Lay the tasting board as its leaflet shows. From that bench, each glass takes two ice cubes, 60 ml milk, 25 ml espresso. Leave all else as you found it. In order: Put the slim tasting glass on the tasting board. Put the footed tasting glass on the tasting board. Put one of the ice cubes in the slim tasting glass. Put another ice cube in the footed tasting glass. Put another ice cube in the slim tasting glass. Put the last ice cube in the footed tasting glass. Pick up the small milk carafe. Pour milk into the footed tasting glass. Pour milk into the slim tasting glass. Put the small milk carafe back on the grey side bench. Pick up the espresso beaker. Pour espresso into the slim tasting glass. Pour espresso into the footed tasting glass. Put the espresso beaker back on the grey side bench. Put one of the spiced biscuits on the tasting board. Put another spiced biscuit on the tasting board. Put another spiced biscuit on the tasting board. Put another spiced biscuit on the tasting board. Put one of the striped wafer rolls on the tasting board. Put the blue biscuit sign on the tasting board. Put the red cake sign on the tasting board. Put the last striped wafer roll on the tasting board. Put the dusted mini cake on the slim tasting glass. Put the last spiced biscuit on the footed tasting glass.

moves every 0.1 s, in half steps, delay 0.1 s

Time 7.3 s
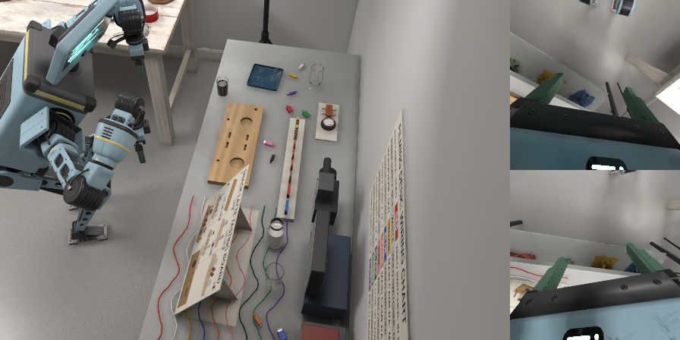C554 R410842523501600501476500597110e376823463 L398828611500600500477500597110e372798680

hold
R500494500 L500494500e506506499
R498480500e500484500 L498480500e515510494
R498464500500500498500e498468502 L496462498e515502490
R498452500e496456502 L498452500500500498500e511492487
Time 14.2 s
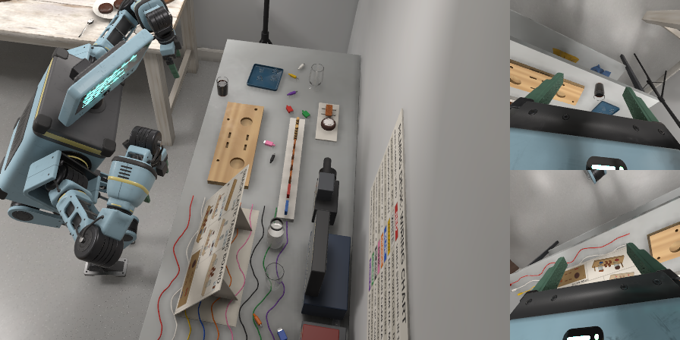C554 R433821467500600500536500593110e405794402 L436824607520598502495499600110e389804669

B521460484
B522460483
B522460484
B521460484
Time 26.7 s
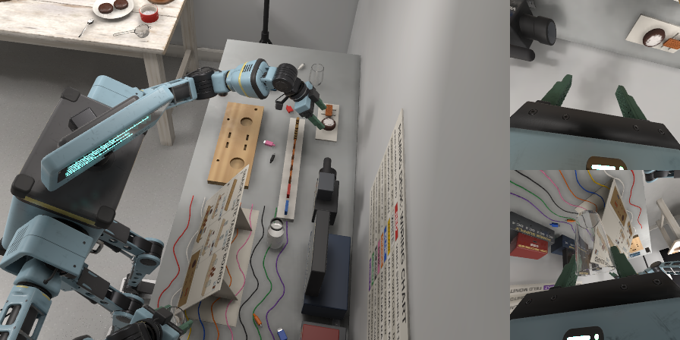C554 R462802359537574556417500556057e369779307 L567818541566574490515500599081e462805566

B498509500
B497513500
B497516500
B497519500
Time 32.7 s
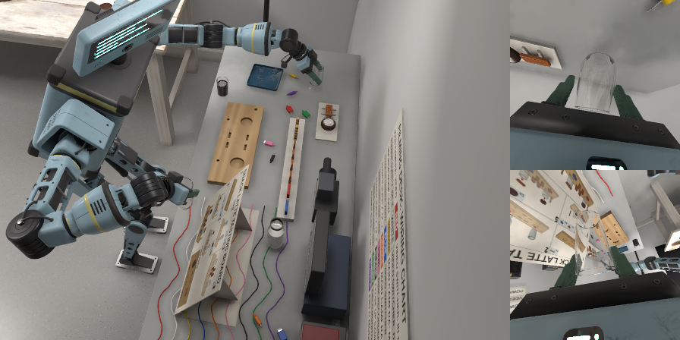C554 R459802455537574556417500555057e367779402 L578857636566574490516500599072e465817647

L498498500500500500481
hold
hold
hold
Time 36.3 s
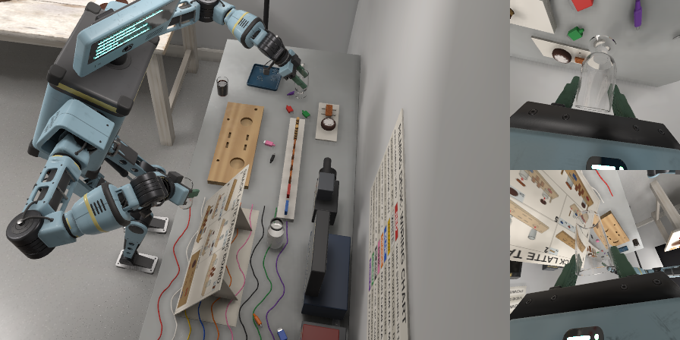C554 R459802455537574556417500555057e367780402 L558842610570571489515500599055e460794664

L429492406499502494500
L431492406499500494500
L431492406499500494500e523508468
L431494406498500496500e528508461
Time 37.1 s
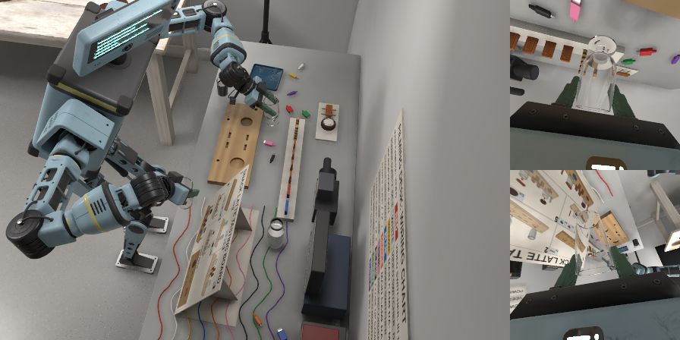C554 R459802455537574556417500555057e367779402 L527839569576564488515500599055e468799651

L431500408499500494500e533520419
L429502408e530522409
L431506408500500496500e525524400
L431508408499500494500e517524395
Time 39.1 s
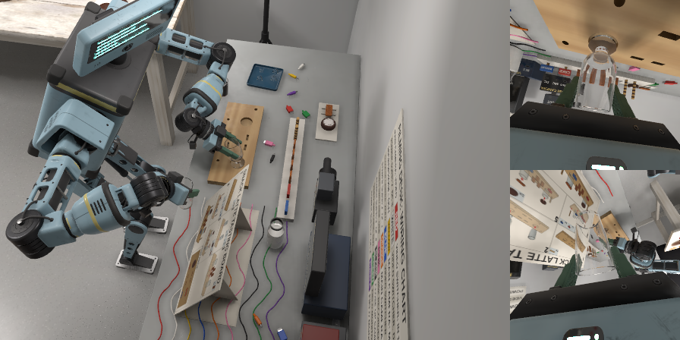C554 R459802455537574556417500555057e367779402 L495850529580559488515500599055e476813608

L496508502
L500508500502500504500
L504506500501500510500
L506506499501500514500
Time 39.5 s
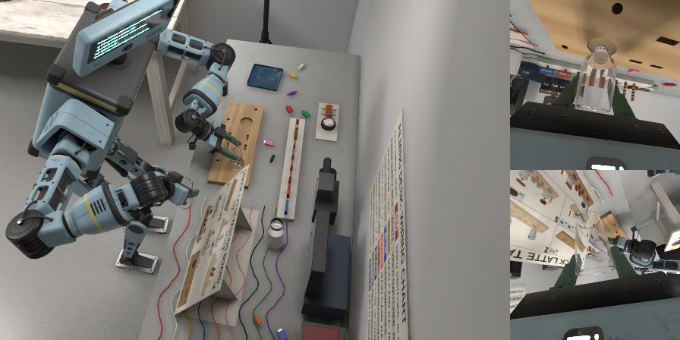C554 R459802455537574556417500555057e367779402 L494852529579561488515500599055e475814608

L508506499503500514500
L508504499503500512500
L508504499501500512500
L508506499501500512500e504492502
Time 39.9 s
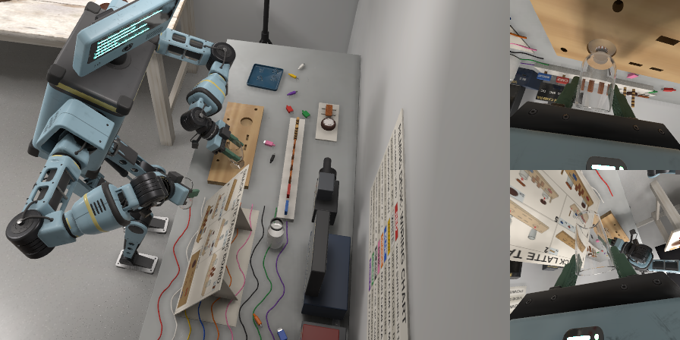C554 R459802455537574556417500555057e367779402 L496853529572568489515500599055e475814609

L508506499501500510500
L506506499501500508500
L504504500
L502504500502500502500
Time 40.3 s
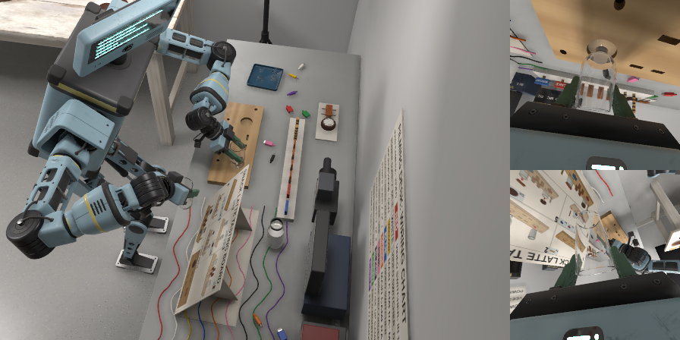C554 R459802455537574556417500555057e367780402 L498854528567574490515500599055e476813610

hold
hold
L500500500
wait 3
L500500500500500500517
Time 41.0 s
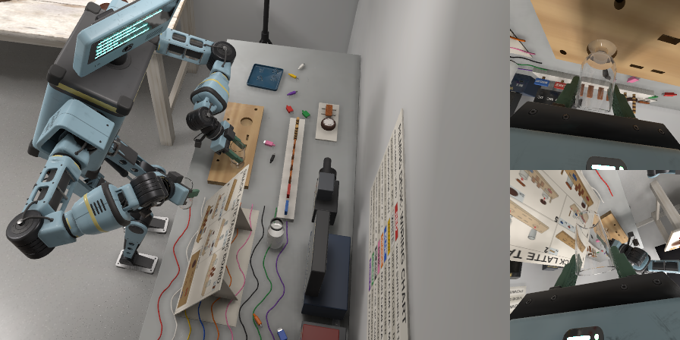C554 R459802455537574556417500555057e367780402 L498854528566574490515500599055e476813609

hold
hold
hold
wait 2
R508502521 L486486503
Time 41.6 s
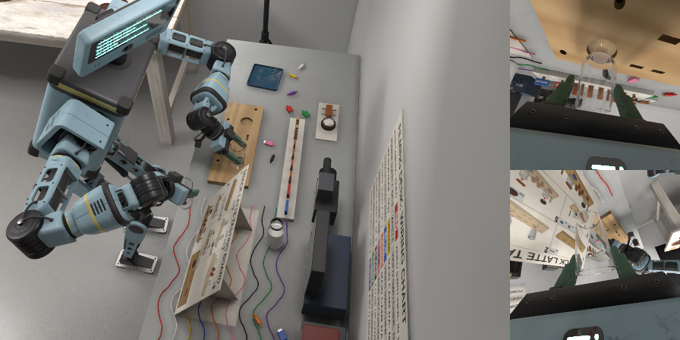C554 R459802455537574556417500555057e367780402 L498854528566574490515500599072e476813609

R515506546 L471470505
R524512573 L461456506
R532516594500502500500 L457450510
R537518606e623578517 L463456522
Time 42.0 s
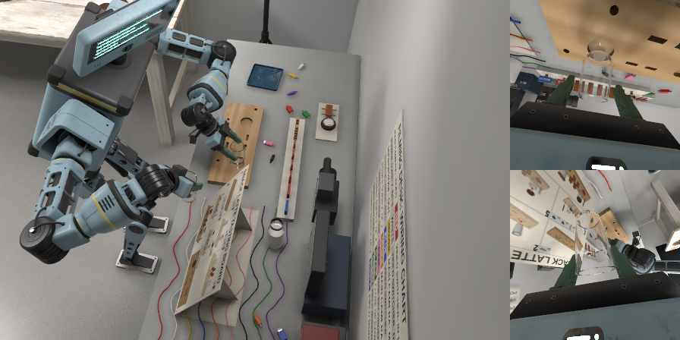C554 R462804465537574556417500555057e377788401 L493849529567574490515500599072e476812609

R539520611500502498500 L480464540500500502500e505480531
R536522612500504498500 L499472568501500506500e501478564
R536526612 L510478592501500506500e494482596
R537526610500502500500 L517484602501500508500e484484613
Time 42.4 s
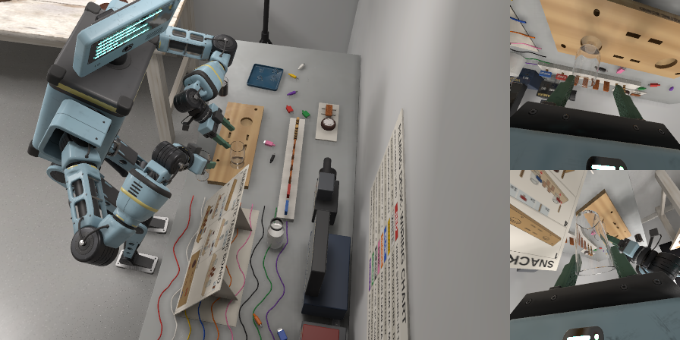C554 R471808488538574555418500557057e404803407 L488840538565575490515500599072e477808616

R537526608500504500500 L523488605501500508500e473482618
R537528608 L525490603501500508500e464480617
R537530610500502500500 L527492603501500510500e454478614
R537530608500504500500 L527494605501500510500e444476611
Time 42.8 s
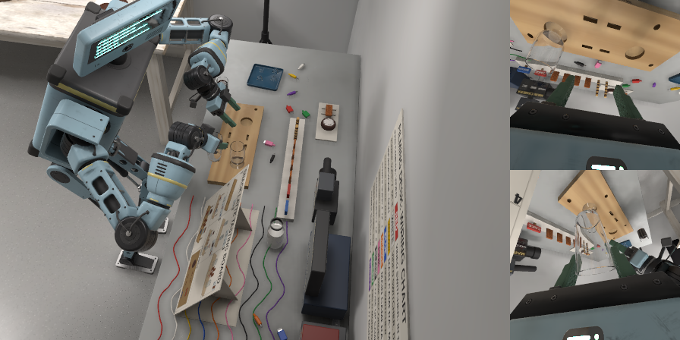C554 R479814513539574554419500558057e427810422 L492837561561579490515500599072e472804641

R537532608 L527496605501500510500e435480604
R537534608 L527498605501500510500e430476591
R537536606502502498500 L529500604503498510500
R537538604502504498500 L529500604503498510500
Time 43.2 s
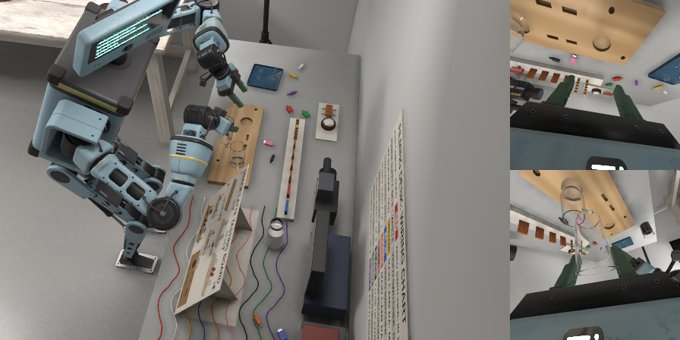C554 R487821537539575553420500560057e443815442 L499836584554584491516501599072e458799664

R537540604500504500500 L529500604501500510500
R535544604 L529502604501500510500
R535546604500502500500 L529504604501500508500
R536552600 L529506604501500508500
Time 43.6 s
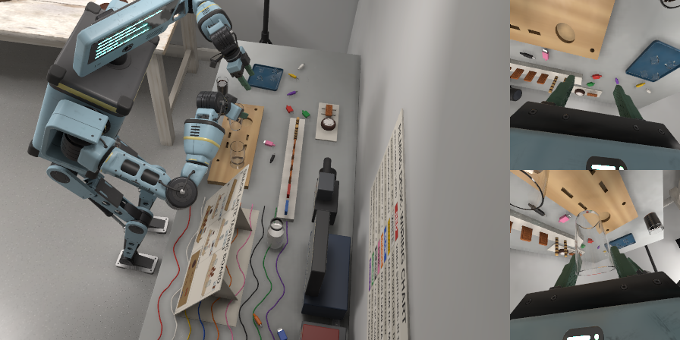C554 R495830560541575553421500561057e452819463 L505836606548588492515501599072e443795678

R534558594502502500500 L529506604501500508500
R528566579e498516572 L527510601501500506500
R522568559500502500500e494516556 L526512593501500506500
R513558530e491518529 L519512570
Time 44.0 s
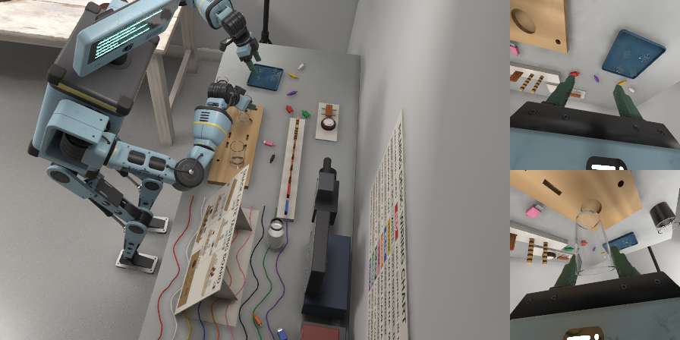C554 R502842581542574552422500562057e453822482 L512838629542590493515501599072e432792685

R505544507 L513510548502500502500
R502524496 L506504523
L501500506
hold
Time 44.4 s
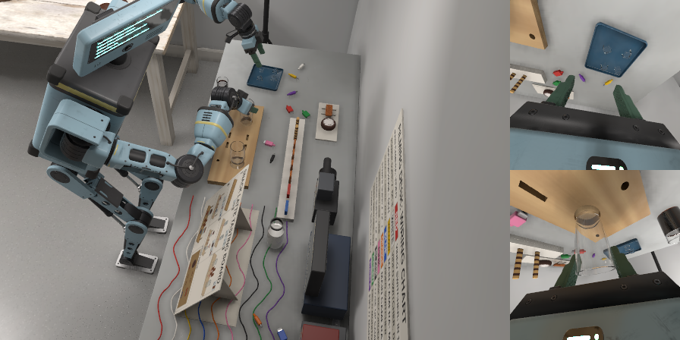C554 R504852585542574552422500563057e452825486 L515840640540591493516500599072e429791686

hold
hold
R502504502
R502508504502500500500
R500510504
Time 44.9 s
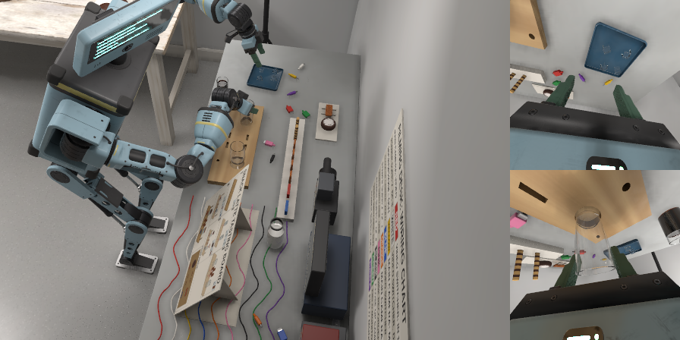C554 R504853585542574552422500563057e452825486 L515840640540591494515500599072e429791686

R500510500
R500510500
R500510500
R500512500
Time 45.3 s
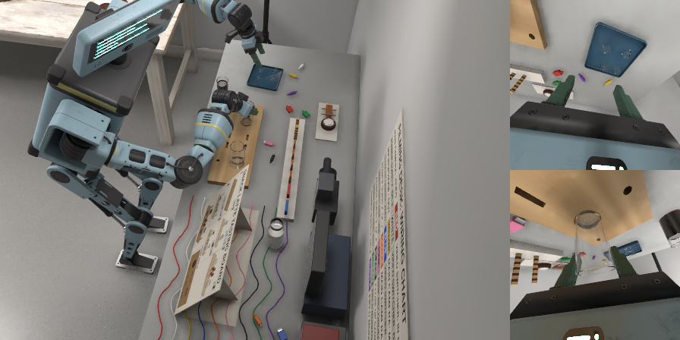C554 R504855586542574553422500563057e451826486 L515840640540591494515500599072e429791686

R500512500
hold
R500504498
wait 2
R500500500500500500500
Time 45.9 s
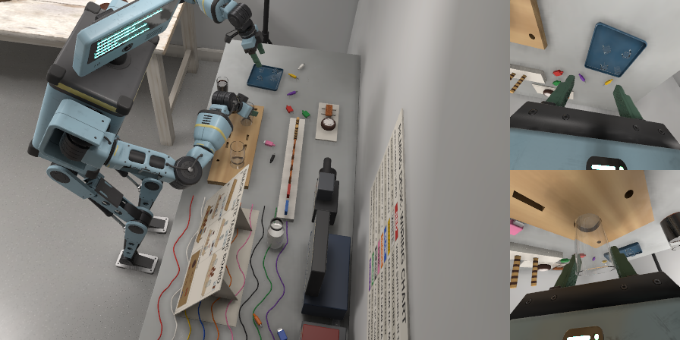C554 R504856586542574553422500562057e451827486 L515840640540591494515500599072e429791686

hold
hold
hold
R500502500500500500515
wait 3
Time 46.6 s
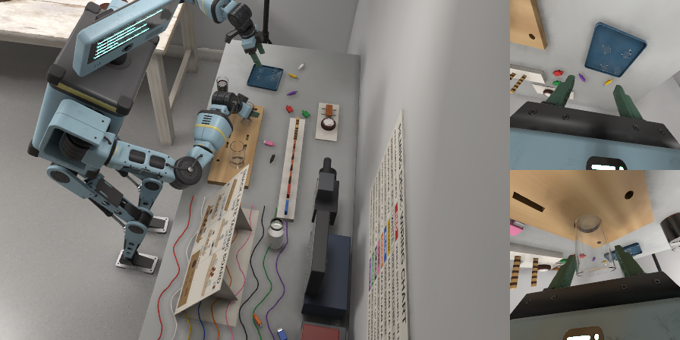C554 R504857586542574553422500562072e451827486 L515840640540591494515500599072e429791686

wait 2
R491484487 L501518506497486508493
R482468476 L501536512496470518479
R478454465500502502500 L499546514495456530500
R472446457 L498550516494446536485
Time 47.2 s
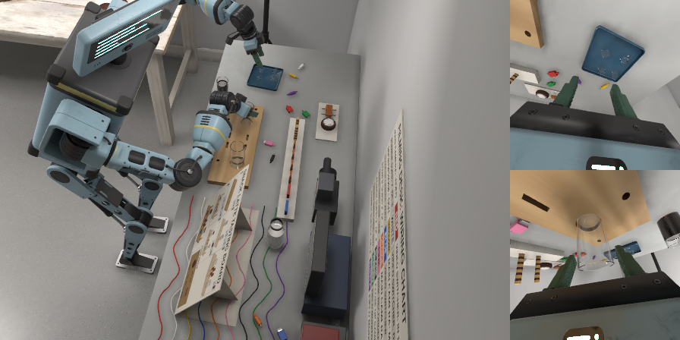C554 R502853583542574553422500563072e451827483 L515844641535594496505503600052e431792685

R468446438498506504500 L498552516494442538500
R466452420495510508500 L497552514494444538495
R466458404495512510500e496482427 L495546508495456528500
R465468396493514511500e490482421 L496538504496472518500
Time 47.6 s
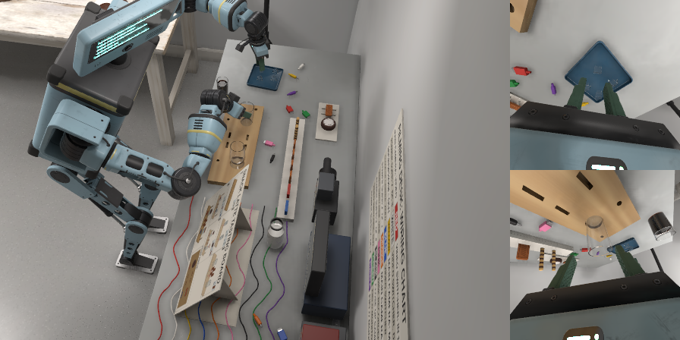C554 R496842570542576550425498566072e451825472 L515855645508600500463503593032e442797679

R463476392493516511500e484486424 L498522502499488508500
R465482392493518513500e480488425
R465484390490518515500 L500500500500500500500
R465486390490520515500
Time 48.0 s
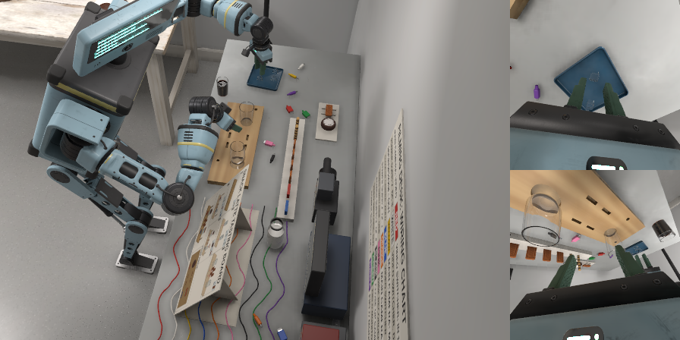C554 R488836547541581541434496575072e447822455 L514860645500600500451500587032e444799677

R466488388490522515500
R464490388490522515500
R464492388490522517500
R464494388490522517500
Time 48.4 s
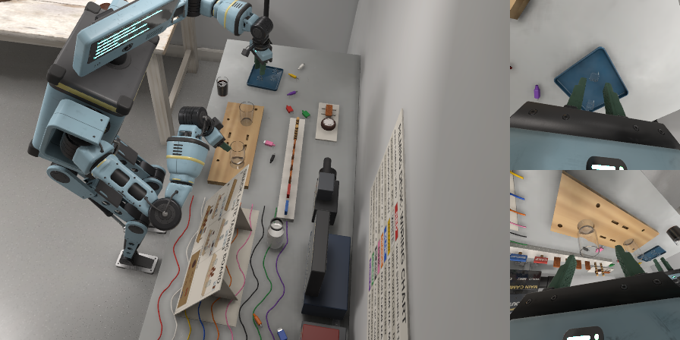C554 R480833523538588530446494584072e440819440 L514860645500600499451501587032e444799677

R464496388490522517500
R466496388490522517500
R466496386490522515500e431468428
R464498388492520515500
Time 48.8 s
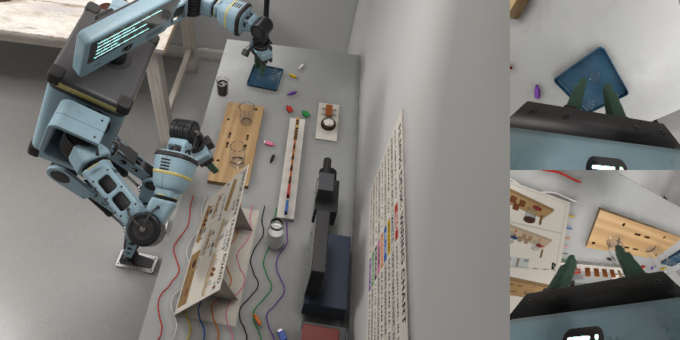C554 R472832499530593518462494592072e428814425 L514860645500600499451501587032e444799677

R463498390492520515500
R463498390492518515500
R463500390493516513500
R465502392493516511500
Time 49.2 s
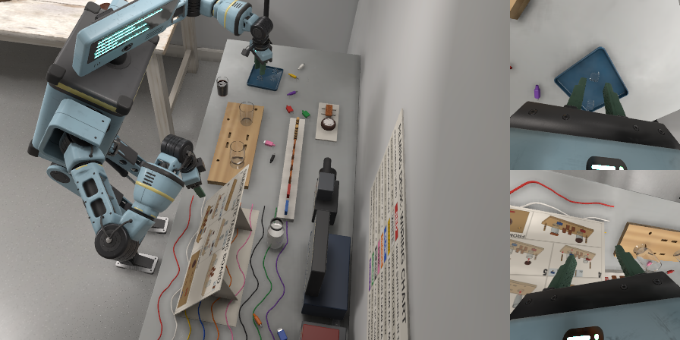C554 R464831475522597509476496597072e410807411 L514860645500600499451501587032e444799677

R467504396493514509500
R468504404495512510500
R476504427495508506500
R483504450498506504500
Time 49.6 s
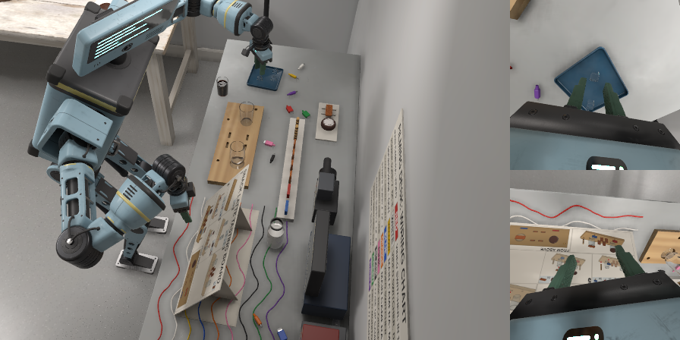C554 R456832452515599503487499599072e389798403 L514860645500600499451501587032e444799677

R493504475
hold
hold
hold
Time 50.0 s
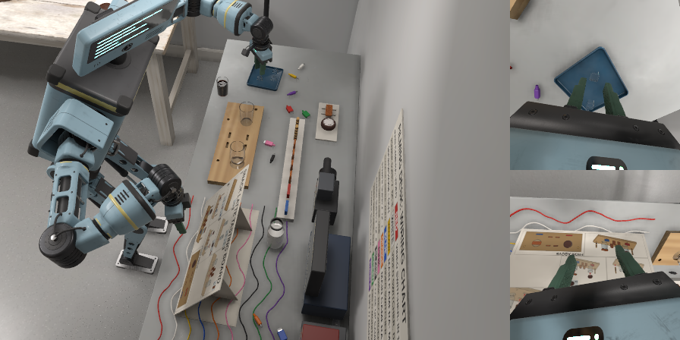C554 R454833445514599502489500599072e383793402 L514860645500600499451501587032e444799677

hold
L502514498
L502530498
L502544498
L502548500
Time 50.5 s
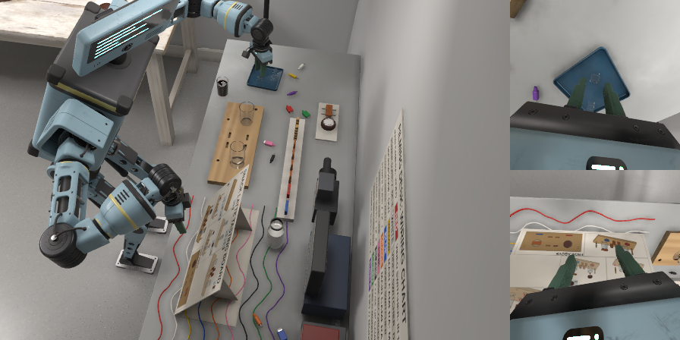C554 R454833445514599502489500599072e383794402 L515863645500600499451501587032e445800676

L500542500
L500530500
L500516500
hold
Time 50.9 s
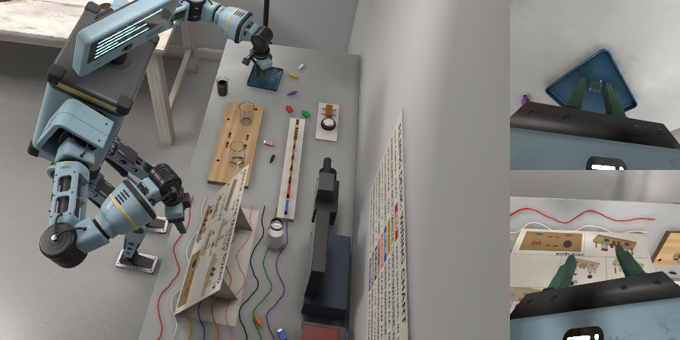C554 R454833445514599502489500599072e383794402 L515872645500600499451501587032e445804675

hold
L500498500500500500486
hold
hold
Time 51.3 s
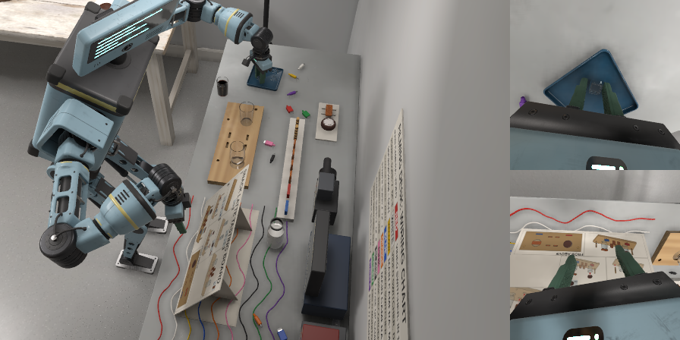C554 R454833445514599502489500599072e383794402 L515873645500600499451501587021e445804675

L500500500500500500497
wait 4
L500480500
L500460498e499480506
L498448484500502500500
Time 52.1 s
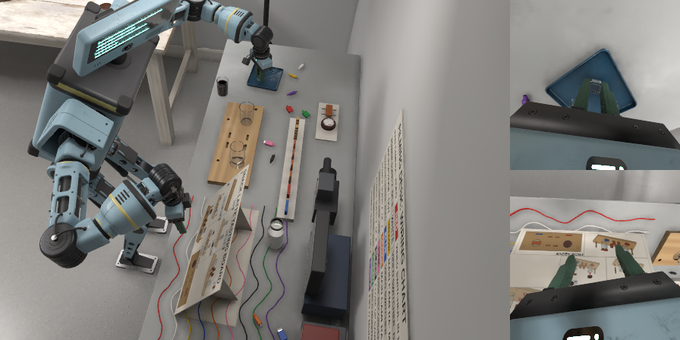C554 R454833445514599502489500599072e383794402 L515869645500600499451501587019e445803675

L492444463500506500500
L486442438500508500500
L485442418500510500500
L482448404500514500500
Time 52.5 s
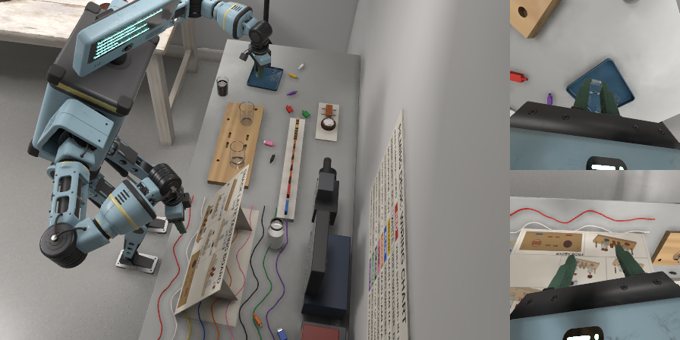C554 R454833445514599502489500599072e383794402 L513857635500600499455501589019e446799675

L480454399500516500500
L478458399500516500500e540494466
L478462399500516502500e542490462
L479468397500516502500
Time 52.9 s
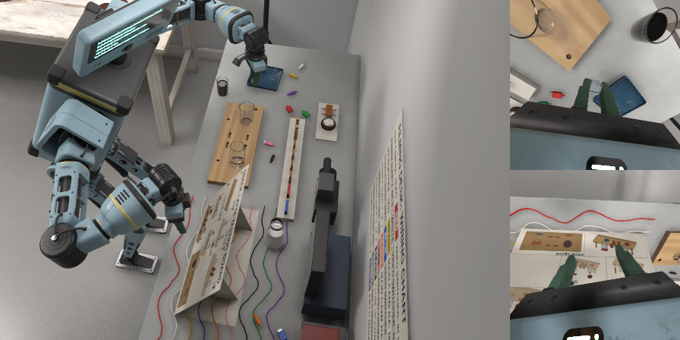C554 R454833445514599502489500599072e383794402 L508847613501600500466500594019e453798670

L479472395500516500500
L479478397498514500500
L480488403498512500500
L484504422500508500500
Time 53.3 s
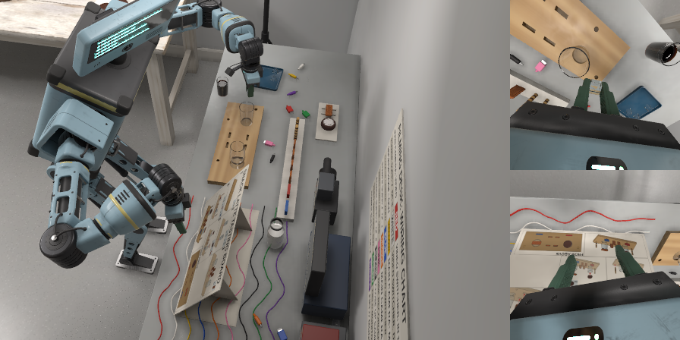C554 R454833445514599502489500599072e383794402 L503842591500600499477501597019e463798658

L490520445500506500500e522506464
L493530473
L499530492
L500520500
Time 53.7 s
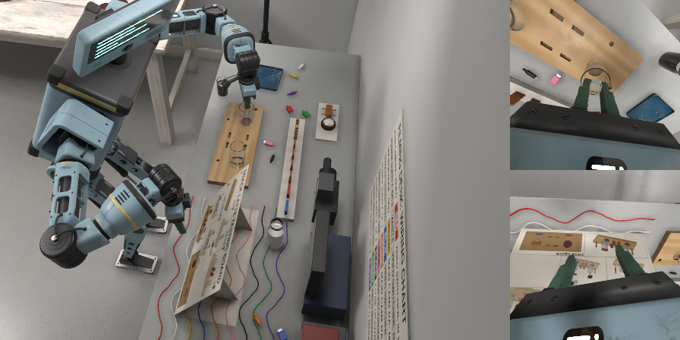C554 R454833445514599502489500599072e383794402 L501846581500600500480500598019e468800650

hold
hold
hold
L502510502
L502520504
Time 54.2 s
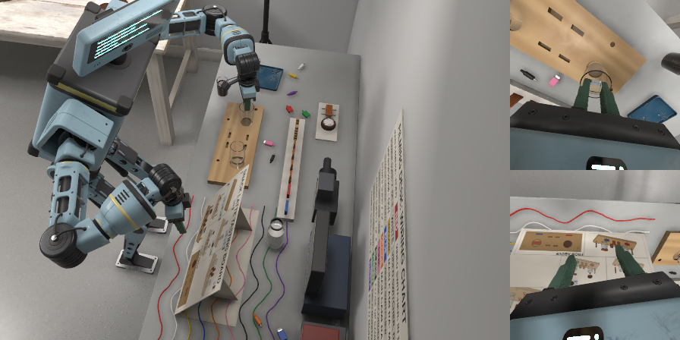C554 R454833445514599502489500599072e383794402 L501848581500600500480501598019e468801650

L500524504
L500522500500500500504
L500514500
hold
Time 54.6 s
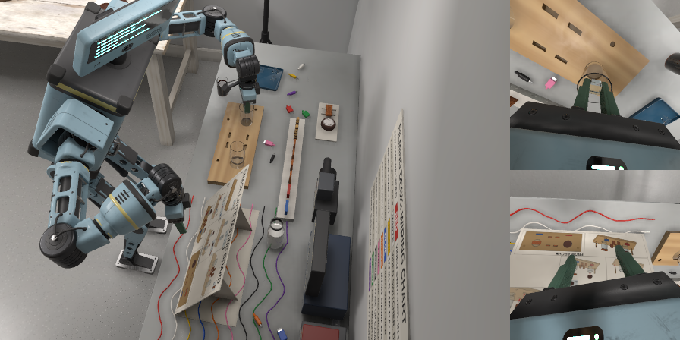C554 R454833445514599502489500599072e383794402 L501852581500600500480500598022e467803651

hold
hold
hold
hold
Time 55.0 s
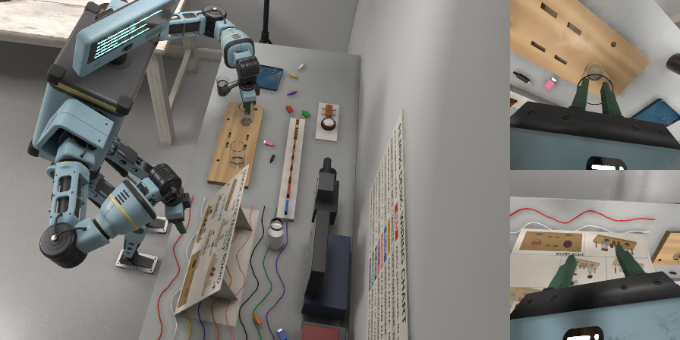C554 R454833445514599502489500599072e383794402 L501853581500600500481500598023e467804651

L500478500
L500458502
L503454514500502498500
L506462537
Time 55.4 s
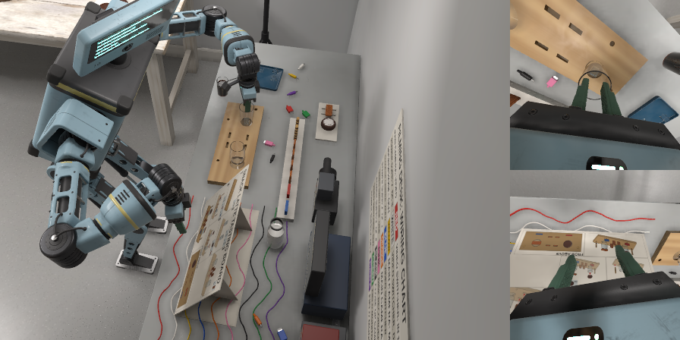C554 R454833445514599502489500599072e383794402 L501848581500600499480501598023e468802651

L511474570500506496500
L514488598501508492503
L516500614501510490500e440484576
L518508617501512488500e434482573
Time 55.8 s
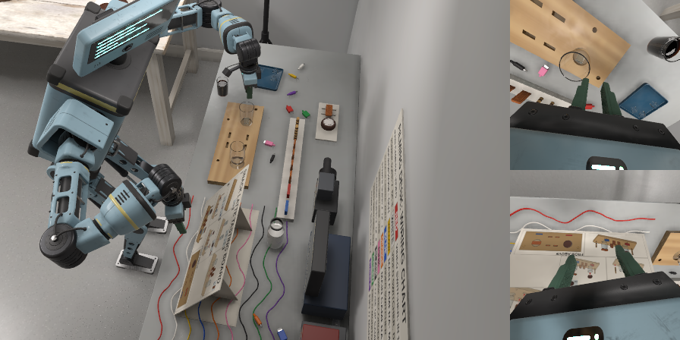C554 R454833445514599502489500599072e383794402 L503843595504600500484501599026e461799661

L518512617501514488500
L518516617501514488503
L520520615501514488500
L520524615501514488500
